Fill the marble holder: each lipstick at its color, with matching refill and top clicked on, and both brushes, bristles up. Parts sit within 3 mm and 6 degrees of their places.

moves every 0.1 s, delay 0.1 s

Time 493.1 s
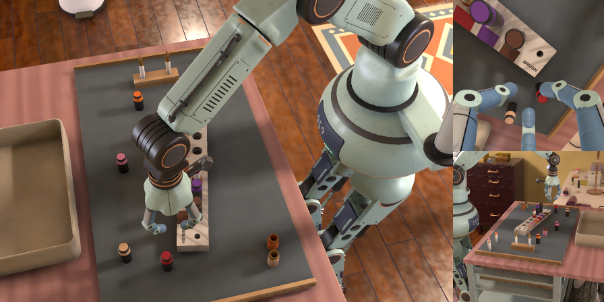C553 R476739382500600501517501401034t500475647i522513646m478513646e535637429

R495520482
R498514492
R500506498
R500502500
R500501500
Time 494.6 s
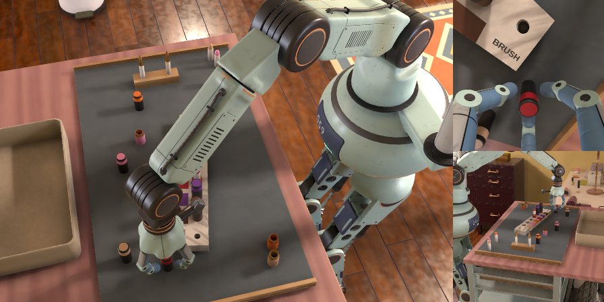C553 R474758375500600500518500402034t500475647i522513646m478513646e530649423

hold
hold
R500500500500501500500t500505500i496498500m504498500
R500500501
Rt500505500i496498500m504498500
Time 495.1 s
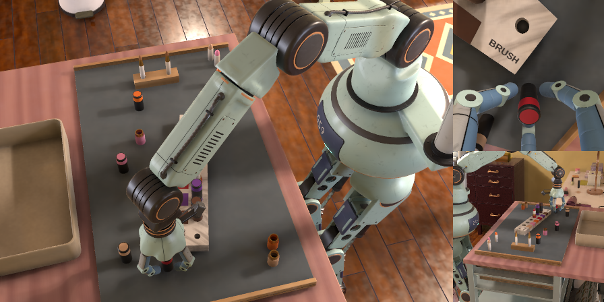C553 R474759375500600500517500401031t500477647i521512647m480512646e530649423

Rt500505500i496498500m504497500
Rt500505500i496498500m504497500
R500499500t500505500i496497500m504497500
R501495500t500501499i499499499m501499499
R501488501t500511494i486492492m514492492
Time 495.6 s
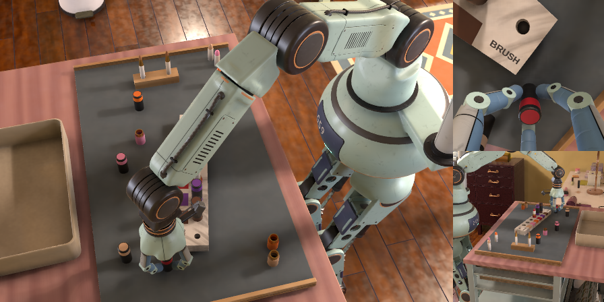C553 R474758375500600500517500401021t500483647i517510647m484510647e530648423

R501477505t500521488i474485482m526485482
R503468510t500527483i467481474m533481474
R506464520i468481475
R509464531500501500500m531483476
R511468538
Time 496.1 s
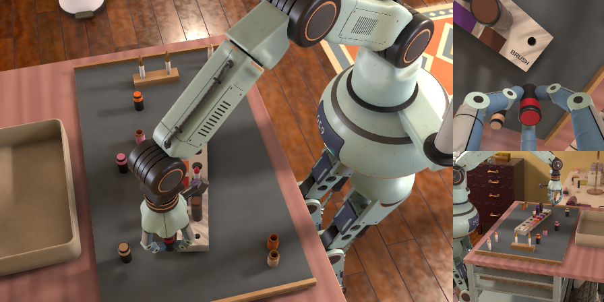C553 R477741384500600499516500401017t500485645i515510646m486508645e535634431

R512473542i469480475
R512479546501501499500
R513485548
R513491548501501500500
R513495548
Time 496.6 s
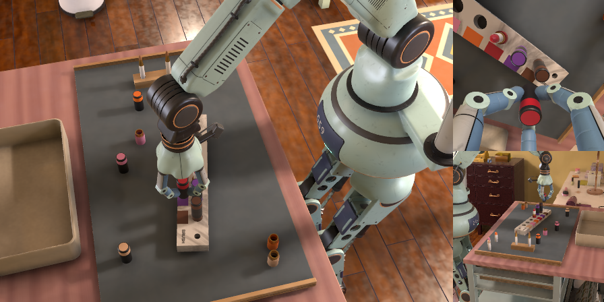C553 R483731406500600499515499401017t500485645i515510646m486508645e542620444

R512503544
R510510535
R506513521
R502511508
R500507503
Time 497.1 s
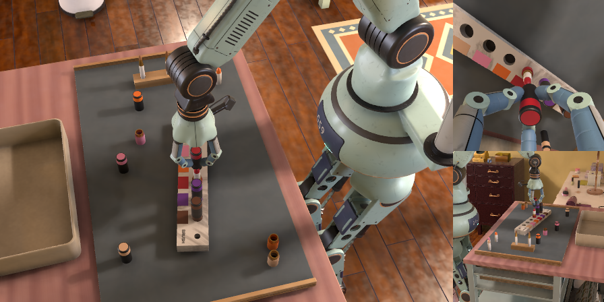C553 R488735424500600500514500401017t500485645i515510646m486508645e546614453

hold
R500500500
hold
R500501499
R500505500
R500509501
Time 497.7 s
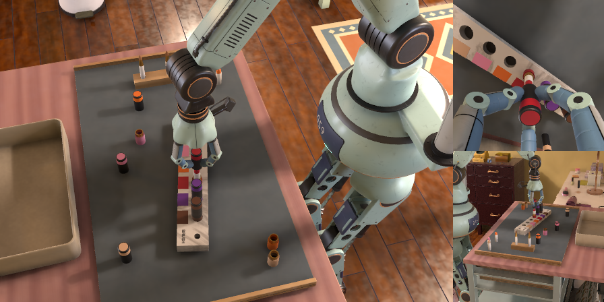C553 R488736424500600500514500401017t500485645i515510646m486508645e546615453

R500514501
R500517500
R500518500
R500517500
R500514500
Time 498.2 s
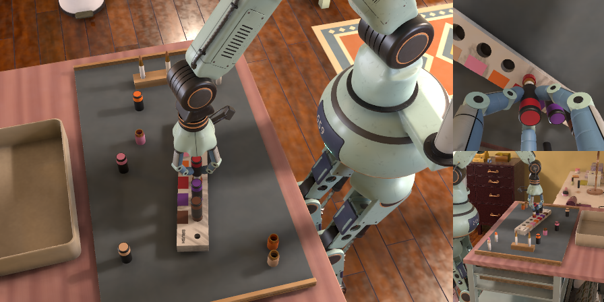C553 R488745424500600500514500401017t500485645i515510646m486508645e541618451

R500509500i469479474
R500505500
hold
hold
hold
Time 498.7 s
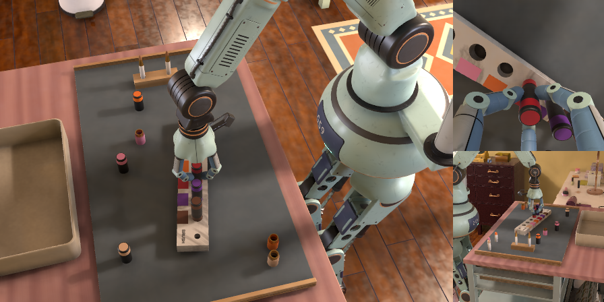C553 R488748424500600500514500401017t500485645i515509646m486508645e540620450

R500508500
R500515500
R500513500
R501510500i468482476
R500505500
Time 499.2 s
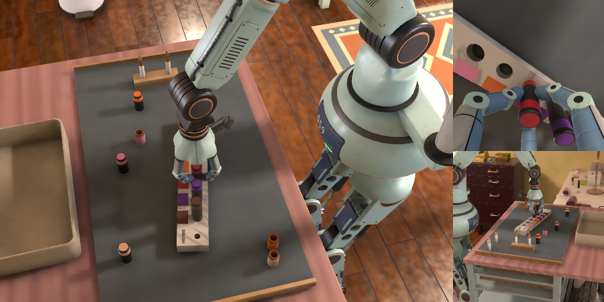C553 R488750424499600500514500401016t500485645i515509645m487508645e539621450

R500500500
R500497500
R500496500
R500496500
hold
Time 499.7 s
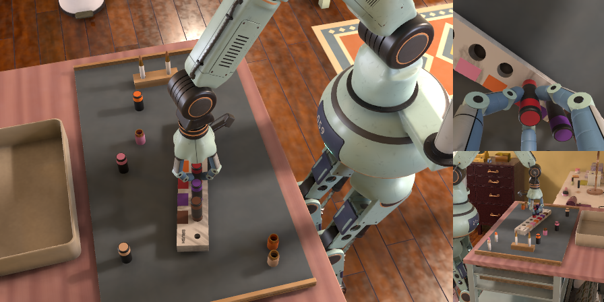C553 R488748424500600500514500401017t500485645i515510645m486508645e540620450

hold
hold
R500502500500501500500t500513493i483489490m517490490
R500504500t500499500i499500500m501500500
R500504500500501500500t500498500i502501500m498501500
Rt500496500i503502500m497502500
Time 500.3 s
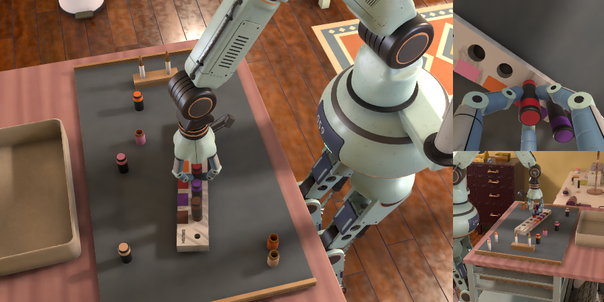C553 R488749424500600500513500401021t500483646i516510646m485509646e539620450

Rt500496500i503502500m497502500
R500500500t500497500
R500494500500499500500t500498500m498501500
R500486500t500497500i502500500m497501500
R500473500500501500500t500497501
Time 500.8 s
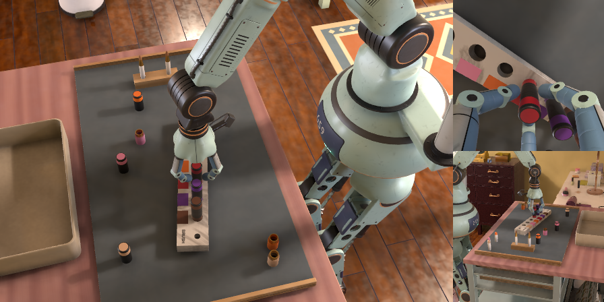C553 R488747424500600500514500401028t500479645i519512646m482511646e540620450

R503464498500503500500m498501501
R516471486500503500500t500498501m498501501
R530485474500504499500i501501501
R538498467500504499500
R540506465500504500500
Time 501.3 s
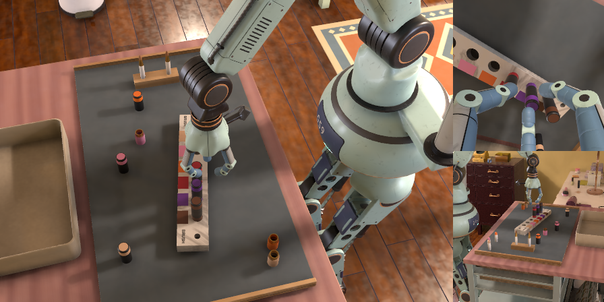C553 R497735417500600500508500400033t500475647i521512646m479512647e550613451

R540511465500504500500
R539514466500504499500
R540516465500504499500
R539517466499503500500
R534519470499502500500
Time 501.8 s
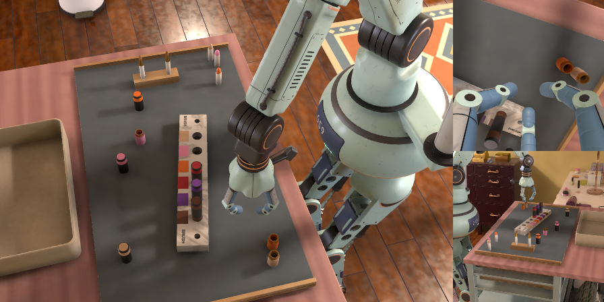C553 R521743395499600500500500400034t500475647i522513647m479512647e557614439

R528519475
R519517483
R510513492
R504507498
hold
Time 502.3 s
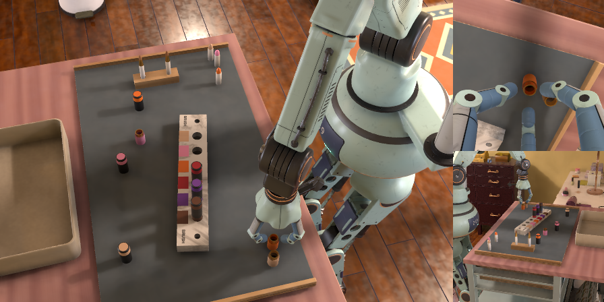C553 R530750387500600500499500400034t500475647i522513647m479512647e558617431

R500500500
hold
Rt500501500i499499500m501500500
R500502500t500504499i494496498m506497498
R501505500t500501500i499499500m501500500
R501506500
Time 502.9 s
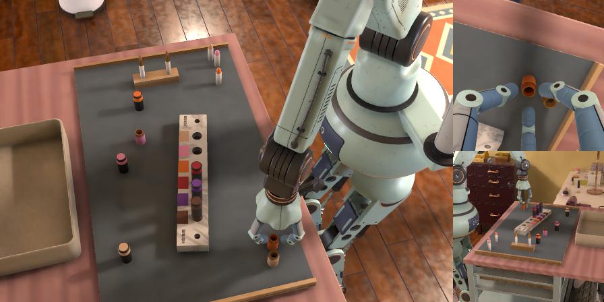C553 R530751387500600500499500400027t500478646i518511646m482511646e558618430

R500505500m498501501
R500507500
R500509500
R500506500
hold
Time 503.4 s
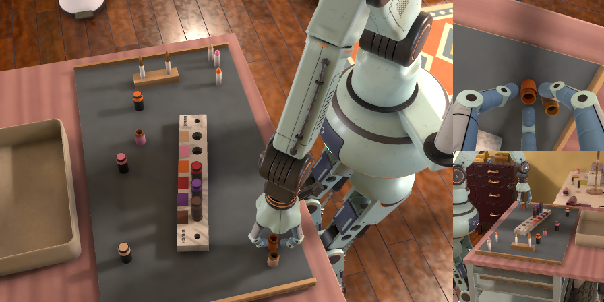C553 R530755387500600500499500400031t500477647i520512647m480512647e556620429

hold
R500500500500499500500t500505500i495497500m504497500
hold
Rt500505500i495497500m505497500
Rt500505500i495497500m505497500
Rt500505500i495497500m505497500
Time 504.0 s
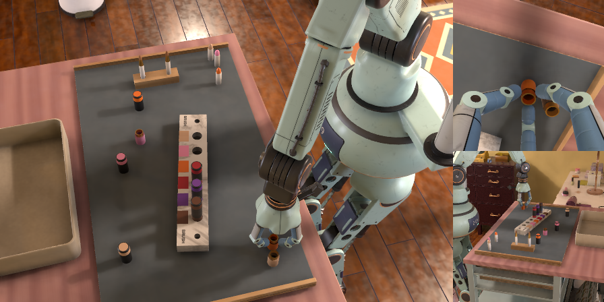C553 R530755387500600500500500400020t500482647i515509647m484509647e556620428

Rt500505500i495497500m505497500
R499495501t500502499i496498498m503498498
R498488502t500506497i491495495m508495495
R493479508t500510494i486492491m514492491
R487472515500498500500t500511494i486492491
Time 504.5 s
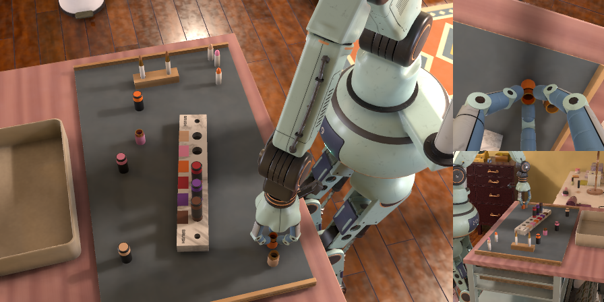C553 R530751388500600500500500400015t500484647i513507647m486507647e558617432

R480469523500497500500m514493492
R475469528500497500500
R472471531500497500500i488493493m514492492
R470473533501497500500
R469476534501497500500
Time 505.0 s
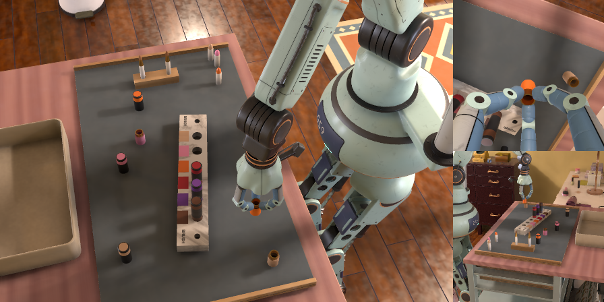C553 R517735402500600499505499400014t500485646i512507646m487508646e559609447

R469479535500497500500
R468483536500497500500
R467487537501497500500
R466494537501497500500
R467503536501497501500
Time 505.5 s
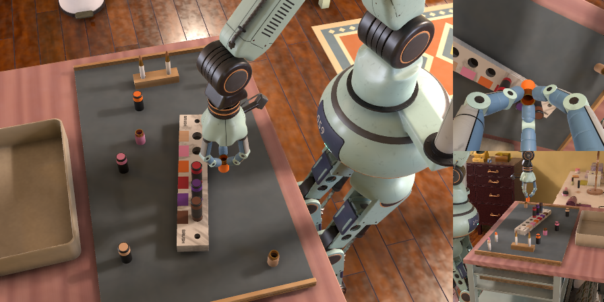C553 R500725422501600499511499401014t500485646i512507646m487508646e557607457

R471518531501497501500
R478532524500497500500
R487539514
R495537505501500501500
R499527501
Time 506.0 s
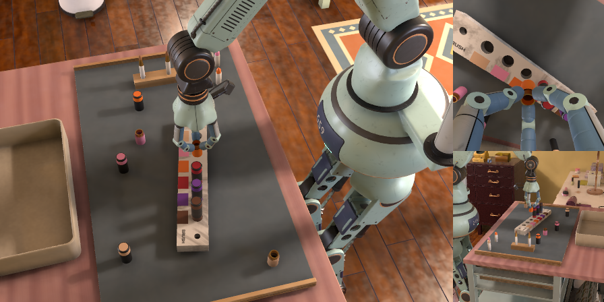C553 R488739435501600500516499401014t500485646i512507646m487508646e543615457

R501517499
R501508500
hold
R500500500
Rm513491492
